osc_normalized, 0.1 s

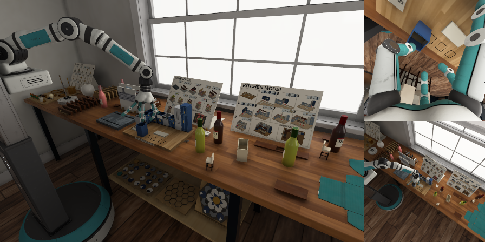R 404 -541 143, -26 0 -97, -29 -95 8, 70, tips 0 -43 147, 112 -37 129, 25 35 146, -25 35 147, -111 -36 131. Base. Camera -284 -1329 614, 71 54 -45, 58 -81 -6

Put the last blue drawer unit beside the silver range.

[0.000, 0.053, 0.007, 0.054, 0.041, 0.120, 0.12, 0.000, 0.000, 0.000, 0.000, 0.000, 0.000, 0.000, 0.000, 0.000, 0.000, 0.000, 0.000, 0.000, 0.000, 0.000, 0.000, 0.000, 0.000]
